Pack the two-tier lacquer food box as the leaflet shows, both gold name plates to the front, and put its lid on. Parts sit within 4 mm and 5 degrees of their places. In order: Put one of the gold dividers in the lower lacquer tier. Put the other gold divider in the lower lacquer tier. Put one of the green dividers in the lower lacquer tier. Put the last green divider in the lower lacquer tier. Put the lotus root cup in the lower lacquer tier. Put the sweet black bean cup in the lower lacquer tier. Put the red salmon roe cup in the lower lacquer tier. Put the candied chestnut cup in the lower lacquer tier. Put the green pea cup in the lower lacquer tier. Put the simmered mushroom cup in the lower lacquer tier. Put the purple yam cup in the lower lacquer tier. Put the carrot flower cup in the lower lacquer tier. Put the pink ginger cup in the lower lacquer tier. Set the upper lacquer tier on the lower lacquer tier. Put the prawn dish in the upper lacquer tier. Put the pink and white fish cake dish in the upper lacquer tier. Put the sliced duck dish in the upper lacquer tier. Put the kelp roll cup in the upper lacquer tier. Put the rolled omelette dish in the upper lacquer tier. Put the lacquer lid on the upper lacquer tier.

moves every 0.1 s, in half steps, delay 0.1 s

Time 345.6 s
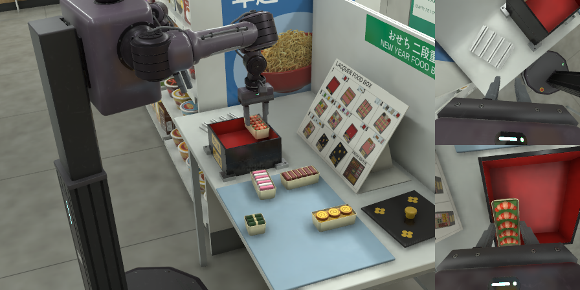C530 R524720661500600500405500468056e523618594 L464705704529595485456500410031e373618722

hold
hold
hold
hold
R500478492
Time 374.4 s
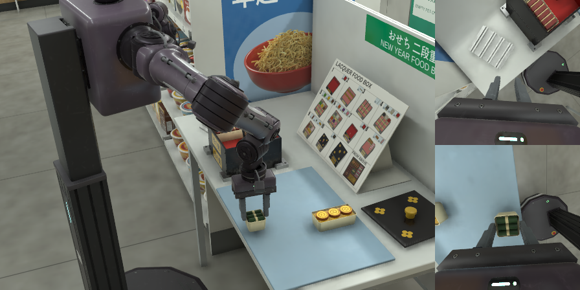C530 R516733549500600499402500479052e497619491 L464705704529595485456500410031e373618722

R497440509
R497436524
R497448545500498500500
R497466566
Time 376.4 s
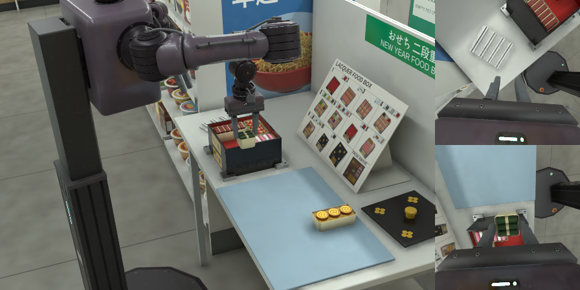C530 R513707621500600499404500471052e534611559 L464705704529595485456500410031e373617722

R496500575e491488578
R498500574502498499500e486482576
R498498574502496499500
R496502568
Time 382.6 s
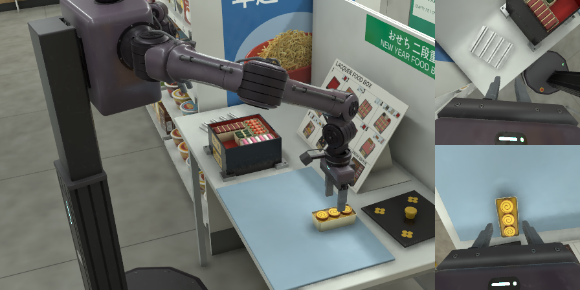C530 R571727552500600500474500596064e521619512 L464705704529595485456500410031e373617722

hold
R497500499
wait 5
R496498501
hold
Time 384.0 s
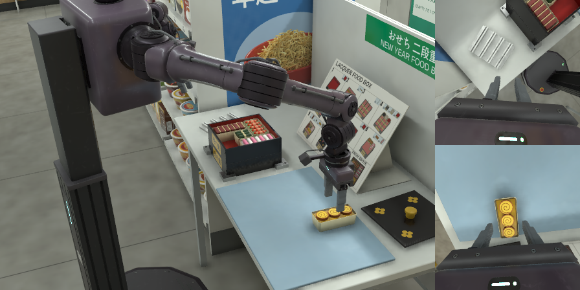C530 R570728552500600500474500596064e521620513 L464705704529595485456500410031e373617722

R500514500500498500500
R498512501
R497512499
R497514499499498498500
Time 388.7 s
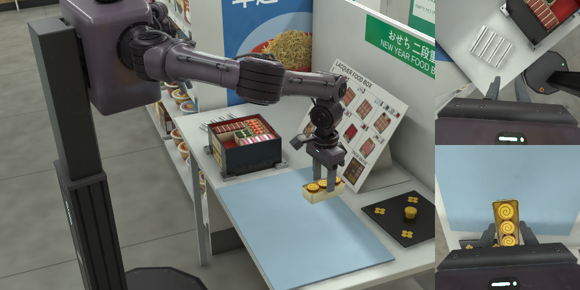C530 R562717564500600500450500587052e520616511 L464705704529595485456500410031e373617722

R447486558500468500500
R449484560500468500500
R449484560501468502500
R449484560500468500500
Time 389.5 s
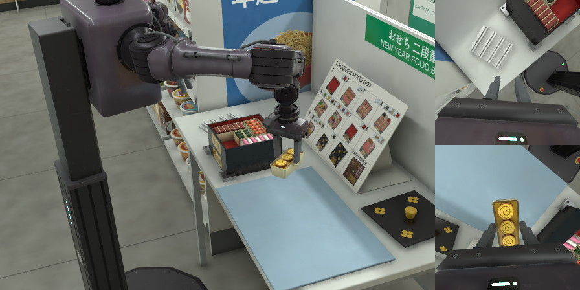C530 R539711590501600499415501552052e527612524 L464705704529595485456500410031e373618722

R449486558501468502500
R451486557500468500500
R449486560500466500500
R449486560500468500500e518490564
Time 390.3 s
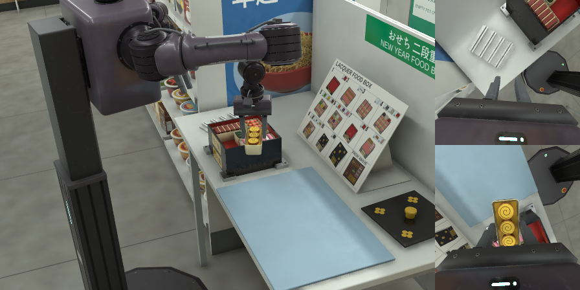C530 R517707617500600500400500504052e534610552 L464706704529595485456500410031e373617722

R449498558500468500500
R448498556500468500500
R451498557502468499500
R454502554502470499500
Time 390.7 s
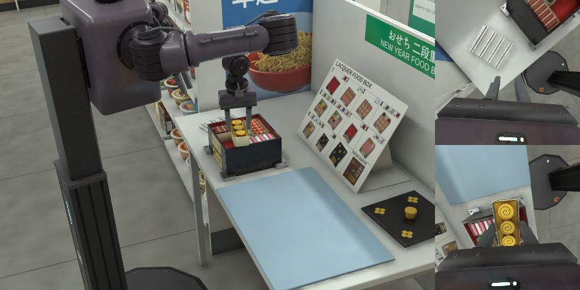C530 R506707631500600500402500479052e533610568 L464706704529595485456500410031e373617722

R464510540500480500500
R478516524500490500500
R490510509
R497502499
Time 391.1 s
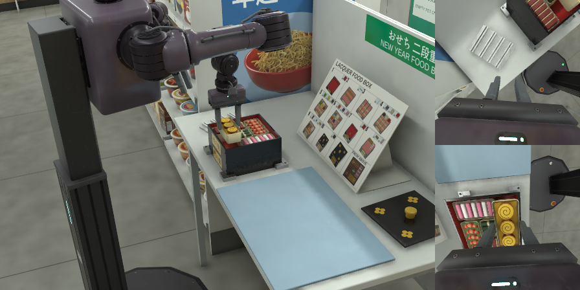C530 R500710638500600500405500469052e531612577 L464706704529595485456500410031e373617722

hold
R499498496
hold
hold
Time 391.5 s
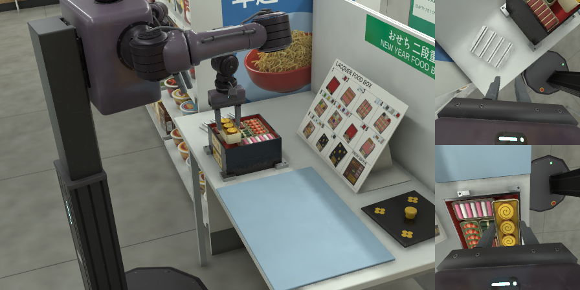C530 R500710638500600500405500469052e531613577 L464706704529595485456500410031e373617722

R499498496
Re499496503
R501498496
hold
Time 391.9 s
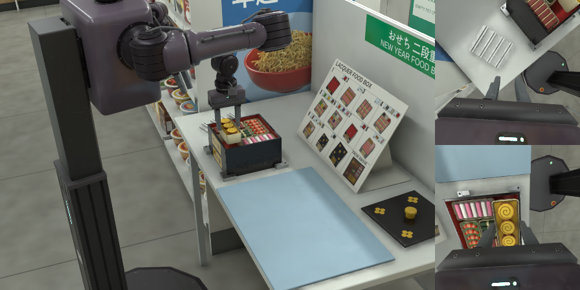C530 R500710637500600500405500469052e531612577 L464706704529595485456500410031e373618722

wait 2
R499502498500498500500
R501508497
R501518497
R499524498
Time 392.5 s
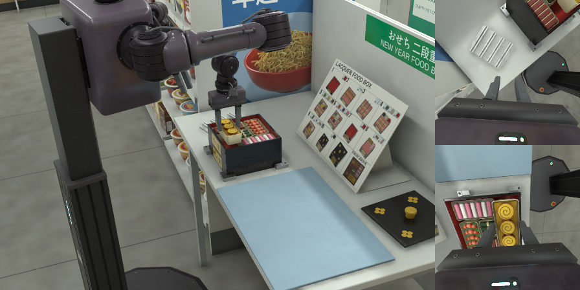C530 R501711637500600500405500468052e531613577 L464706704529595485456500410031e373618722

R499530496
R499530496
R497524497
R499514498502500499508
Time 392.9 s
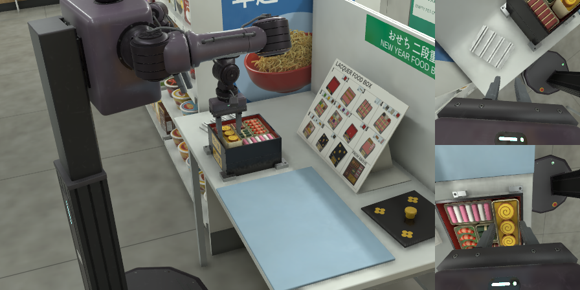C530 R501718637500600500405500468052e530617578 L464706704529595485456500410031e373618722

R499506498
hold
hold
hold
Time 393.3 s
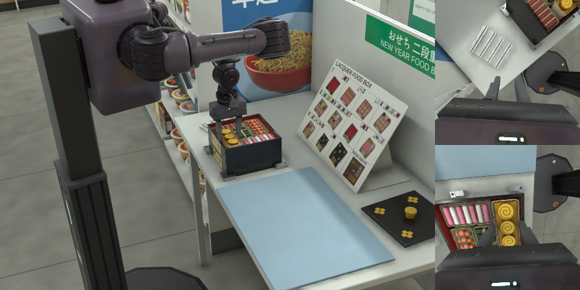C530 R501720637500600500405500468053e530618578 L464706704529595485456500410031e373618722

hold
hold
hold
R504476492e503482495
R512454484500498500500e505464482
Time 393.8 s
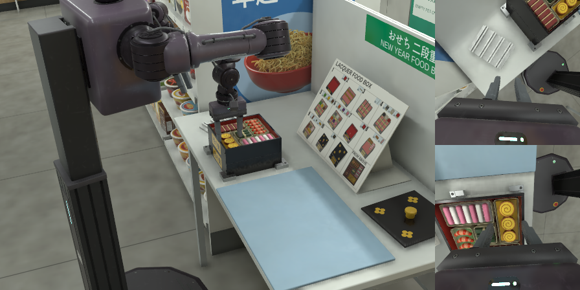C530 R501719637500600500405500468060e531616578 L464706704529595485456500410031e373617722

R534458460497490499500
R556474437493480498497
R568486422493476498500
R570496415492474496500
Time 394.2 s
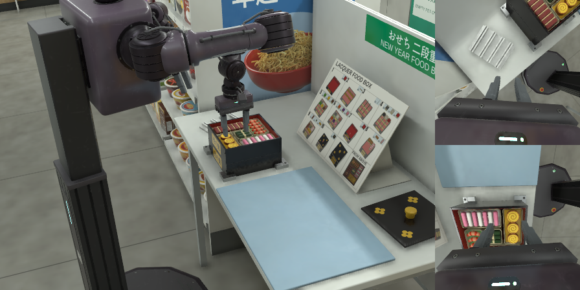C530 R510711628501600497409500458060e533609565 L464706704529595485456500410031e373618722

R568504416492472496500e502482439
R566508415492472496500e499484437
R566508417492474494500e498490438
R569512418492474494500e494490441
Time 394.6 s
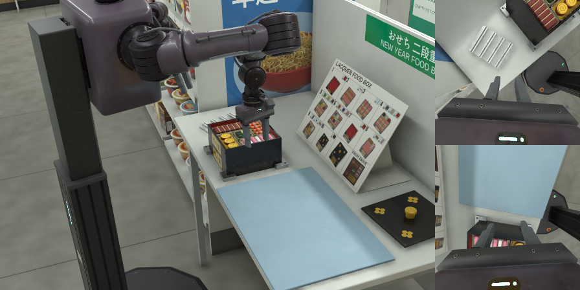C530 R526713609505600493420500440057e533606550 L464705704529595485456500410031e373617722

R571514419494472494500e492506440
R574512421494472494497e490518434
R574514422494474494500e487526433
R577514426495474491500e484520440
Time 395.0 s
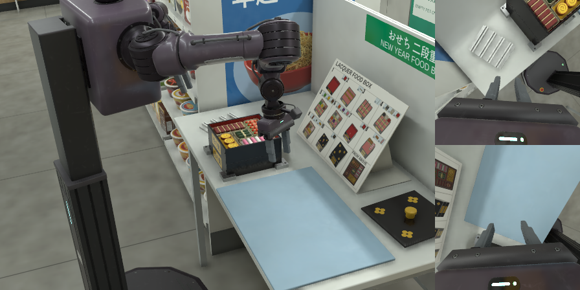C530 R542716592512599489434500425057e531609534 L464706704529595485456500410031e373617722

R578514428495472491500e484522448
R580512433495472491500e483520453
R585512436495472491500e484514461
R588514439495472491500e486522467
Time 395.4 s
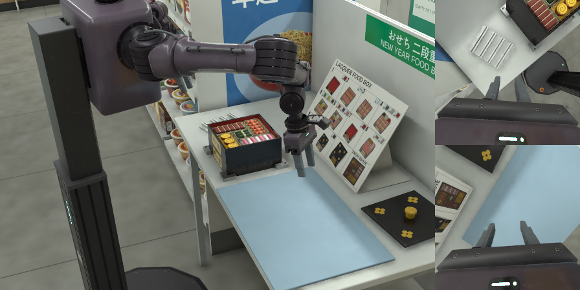C530 R560719576520597489451500413054e527613523 L464705704529595485456500410031e373617722

R590512445498472492500
R591512449498472492500
R593510455497472490497
R594510460497472490500e504518505 Le505502503
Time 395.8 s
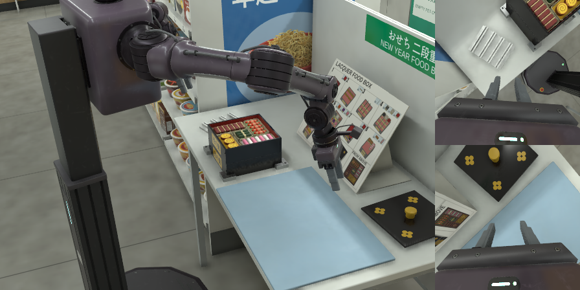C530 R581722564527596491470500404054e525616520 L464706704529595485456500410031e373617722

R599512467499472490500
R600512471499474490500
R598510480499474490500
R592510486500474492500
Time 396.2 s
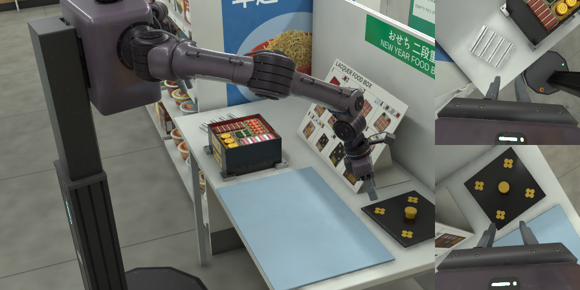C530 R604725557535593496490500400051e528620525 L464705704529595486456500410031e373617722

R575508491500484494500
R551506497
R523502501
hold
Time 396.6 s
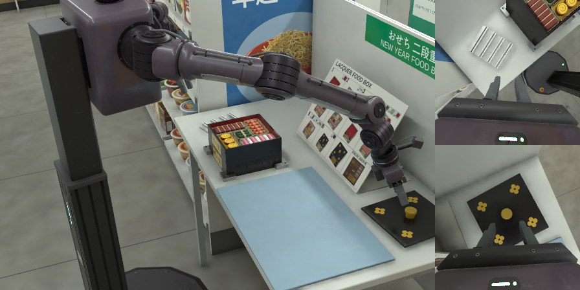C530 R619728555538592500500500400051e530624534 L464706704529595486456500410031e373617722

hold
R497496499
R500500500
R504516501
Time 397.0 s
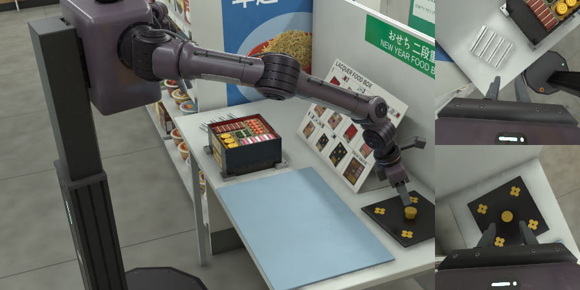C530 R619727555539592500500500400051e531625534 L464705704529595486456500410031e373617722

R511532501
R519546500
R521552500
R516544499
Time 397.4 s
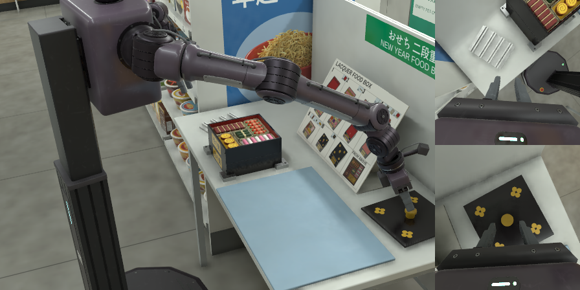C530 R623736556538592500500500400051e531635546 L464705704529595486456500410031e373617722

R510530499
R504512501
Re494514514
R495494497499500498500e504492492
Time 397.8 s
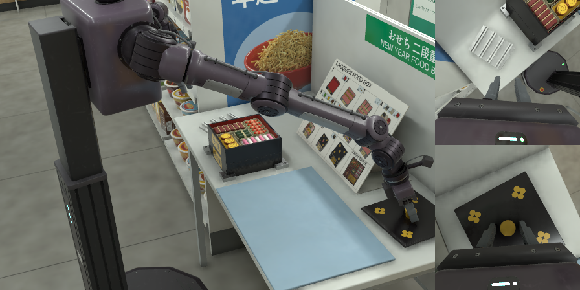C530 R626742556538592500500500400051e528646557 L464706704529595485456500410031e373617722

R494494494499500498460e501498497
R495496497500500500460e499504504
R495496497500500500460e499504504
hold
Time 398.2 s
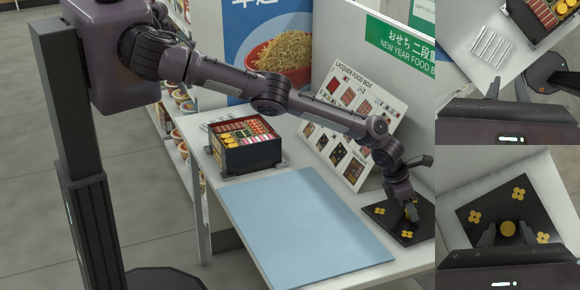C530 R626742556539592500500500400051e528645556 L464706704529595486456500410031e373618722

hold
R493496498500500500460
R494496500500500500469
hold
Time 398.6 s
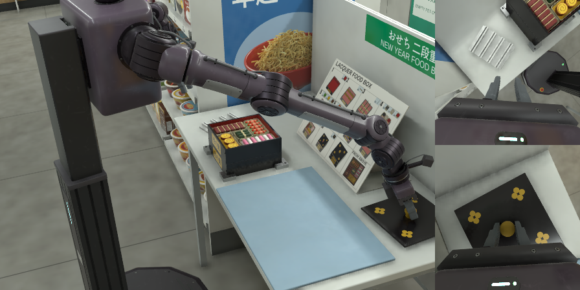C530 R626742556539592500500500400031e528645556 L464705704529595485456500410031e373618722

hold
hold
hold
R495480497e503490497
R492464496e512468471
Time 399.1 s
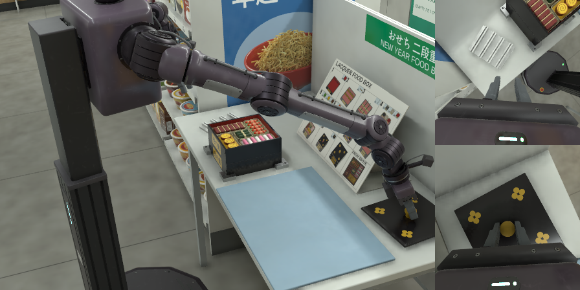C530 R626741556539592500501500400031e529644555 L464706704529595485456500410031e373618722

R488442495500496500500
R482428495501490502500
R463436488501484502500e490450400
R443454486500480500500e473468391
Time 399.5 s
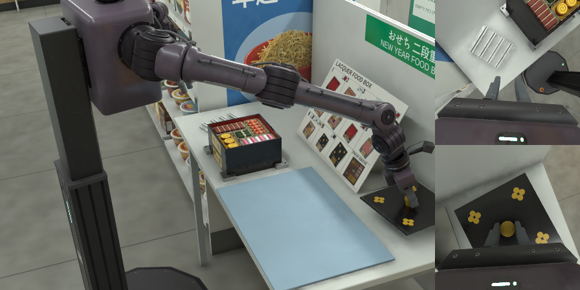C530 R622728554538593502508499400031e530631535 L464706704529595485456500410031e373617722

R433460485502478499500
R414470487502476499500
R399482492500474500500
R395486505501474502500
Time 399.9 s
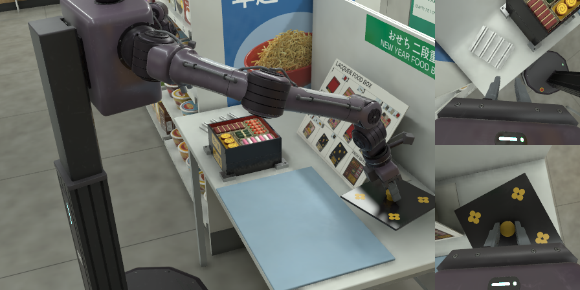C530 R604722551538592509526499403031e519625511 L464705704529595486456500410031e373618722

R398484521503474501500
R401484537501472502500
R404486549501472502500
R410486559501474502500
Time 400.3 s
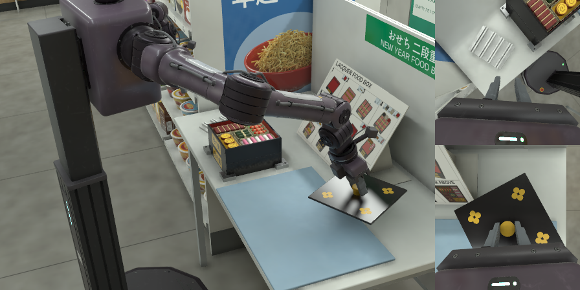C530 R583718558535592517545499411031e509621500 L464705704529595486456500410031e373618722

R416486566501474502500
R421484570500472500500
R426484573500472500500
R429484574501474502500
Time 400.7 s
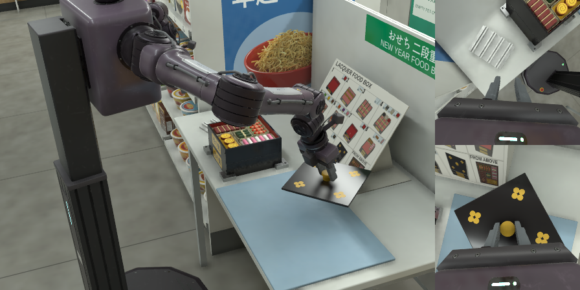C530 R565715573530592523563499422031e508621498 L464705704529595485456500410031e373618722

R432484578503474501500
R436482583502474499500e529498525
R436484583500472500500
R440484584500472500500
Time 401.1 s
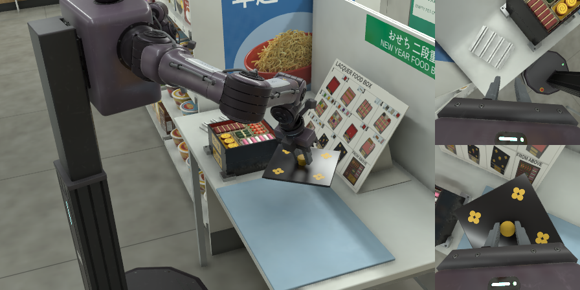C530 R551712591525592530577499437031e513621504 L464705704529595486456500410031e373617722

R441488585500474500500
R443492587500474500500
R443496587501472502500
R446496588503474501500
